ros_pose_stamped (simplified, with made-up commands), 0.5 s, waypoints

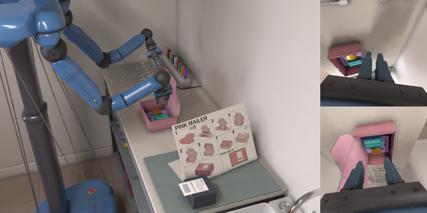R 567 -71 227, 4 50 -87, -98 -15 -13, 45. L 615 324 221, 30 -38 -88, 94 -3 34, 14. Base. Camera 334 -1697 1238, 11 83 -54, 99 -15 -2
right_pose: {position: {x: 0.5674, y: -0.0710, z: 0.2271}, orientation: {x: -0.744, y: 0.616, z: 0.150, w: 0.212}}
right_gripper: {position: 0.0455}
left_pose: {position: {x: 0.6151, y: 0.3241, z: 0.2211}, orientation: {x: 0.719, y: 0.649, z: -0.015, w: 0.248}}
left_gripper: {position: 0.0135}
base: {forward: 0.0000, left: 0.0000, turn_left: 0.000}

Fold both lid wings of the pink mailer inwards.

right_pose: {position: {x: 0.6497, y: -0.1037, z: 0.1901}, orientation: {x: -0.740, y: 0.629, z: 0.175, w: 0.162}}
left_pose: {position: {x: 0.6105, y: 0.2745, z: 0.1783}, orientation: {x: 0.619, y: 0.704, z: -0.213, w: 0.277}}
left_gripper: {position: 0.0452}
base: {forward: 0.0000, left: 0.0002, turn_left: 0.000}
